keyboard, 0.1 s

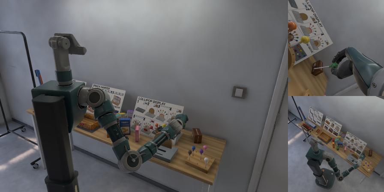R 262 644 1130, 50 73 47, 6 -57 82, 17, tips 15 30 124, 24 60 125, 6 63 125, -10 43 56, -22 42 51. Base. Camera 884, 0 36 93, 100 -1 0

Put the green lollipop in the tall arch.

> a16 f2 w7 q1 x15
